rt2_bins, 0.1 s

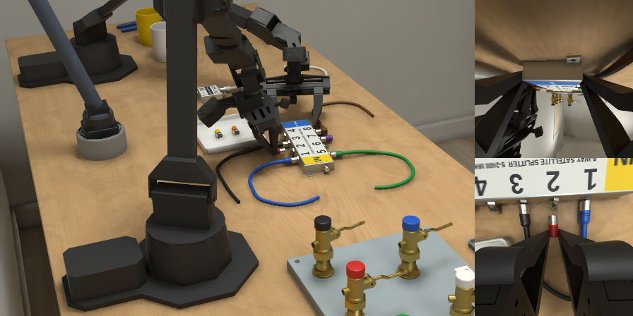R 307 -176 19, 23 -3 -97, -13 -99 0, 10. L 395 -91 18, -25 -73 -63, 94 -33 0, 64. Camera -152 -1491 731, 25 85 -46, 95 -31 -5

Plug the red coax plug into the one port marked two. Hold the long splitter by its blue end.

0 128 128 128 128 128 128 233 128 128 128 128 128 128 12
